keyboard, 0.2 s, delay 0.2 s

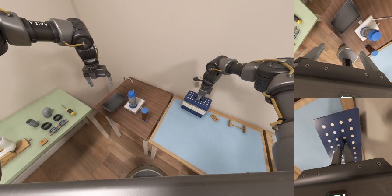R 401 572 499, 0 100 0, 60 0 80, 11. L -281 401 462, 0 100 0, 100 0 4, 110. Base. Camera 711, 0 75 66, 100 0 0

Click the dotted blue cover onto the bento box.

R> d1 f6 s6 i3 l1 x11
